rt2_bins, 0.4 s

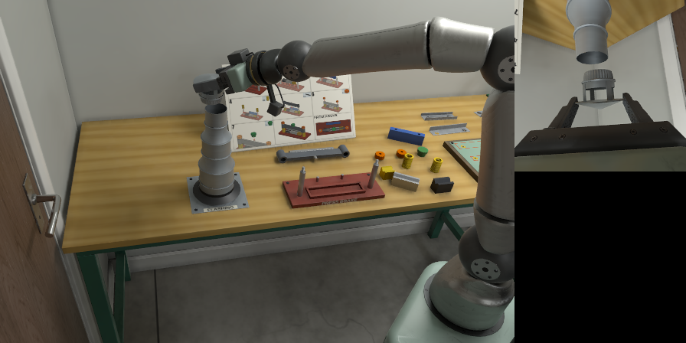R 682 86 328, 89 12 -44, -13 99 0, 76. Base. Camera 85 750 777, 45 -65 -62, -80 -60 5

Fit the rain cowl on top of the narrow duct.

0 121 123 124 128 128 128 101 128 128 128
